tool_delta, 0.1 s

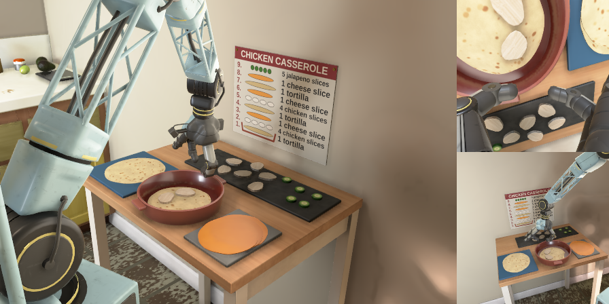R -77 564 1178, -7 99 14, -46 -16 88, 47, tips 0 -36 158, 30 122 159, 0 34 160, -30 121 160. Base. Camera 1496, 1 40 92, 100 -2 0

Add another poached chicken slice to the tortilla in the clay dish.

R475512504504505467499t500500500i500503497m500500500r500503497 B500500500
